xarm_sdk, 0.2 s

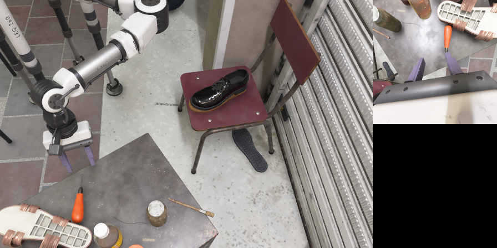R 682 -334 631, 31 -19 -93, -51 -86 0, 52. Camera 1094 -413 1388, -31 42 -86, 77 63 3
arm.set_servo_cartesian([682.0, -333.7, 631.1, 179.7, -21.1, -30.6])
arm.set_gripper_position(399)

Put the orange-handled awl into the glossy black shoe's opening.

arm.set_servo_cartesian([685.5, -377.9, 602.0, 179.4, -21.5, -39.0])
